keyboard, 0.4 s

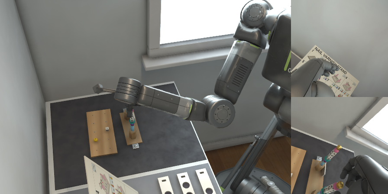R -51 931 864, 0 100 -1, 18 1 98, 15, tips 17 25 107, 17 68 108, 6 43 74, -10 40 66, -22 39 59. L 226 702 391, -64 17 75, 76 -1 65, 96, tips 15 12 123, 21 -106 124, 4 -106 125, -13 -107 122, -28 -104 102. Base. Camera 1088, 0 71 71, 100 0 0

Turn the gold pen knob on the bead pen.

R> q1 x9 thumb 0 3 0 index 1 -7 0
